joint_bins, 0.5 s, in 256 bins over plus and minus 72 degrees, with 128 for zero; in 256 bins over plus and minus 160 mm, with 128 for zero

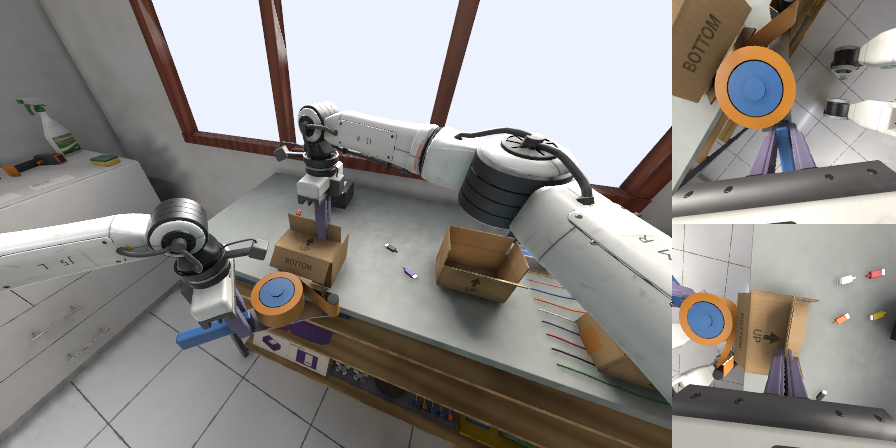R joints 98 1 -95 46 -80 92 -16, 583 -31 121, 0 0 -100, 87 -49 0, 2. L joints 89 43 -93 114 -92 83 -5, 412 148 41, 2 -6 -100, -97 -24 0, 22. Torso joints 318. Base. Head -7 38. Camera 155 -10 481, 79 -9 -61, -12 -99 0

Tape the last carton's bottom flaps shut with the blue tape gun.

128 125 128 124 128 128 126 3 127 133 129 118 129 128 120 0 128 128 128 128 128 128
